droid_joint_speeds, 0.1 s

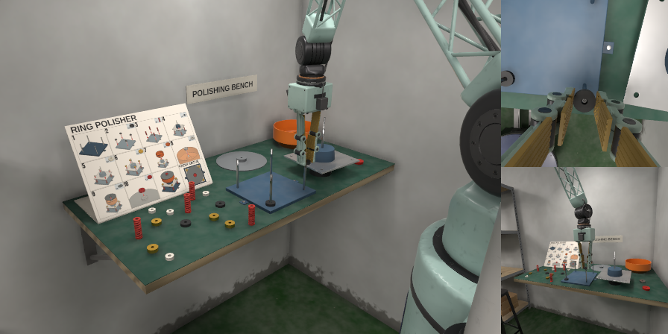R joints 28 47 104 0 29 -25, 711 -360 136, 0 0 -100, -5 -100 0, 30. Torso joints 227. Base. Camera -85 608 625, 68 -62 -39, -67 -74 1

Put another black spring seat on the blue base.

[0.00, 0.15, 0.00, 0.00, -0.15, 0.00, 0.90, 0.000, 0.000, 0.000, 0.00]
